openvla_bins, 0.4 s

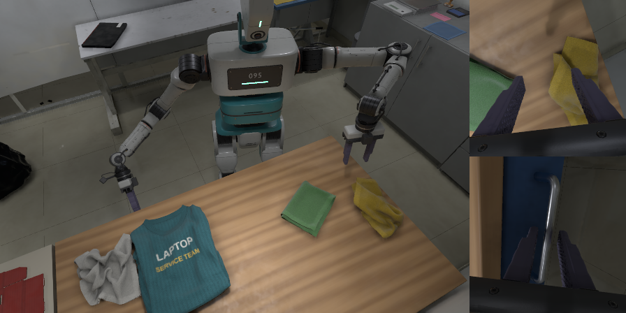R -436 257 1232, 32 94 13, -26 -5 96, 29. L 478 11 1075, 13 69 71, 99 -14 -4, 68. Base. Camera 1835, -3 -62 -78

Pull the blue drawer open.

128 128 128 128 128 128 0 128 128 128 128 128 128 136 128 128 128
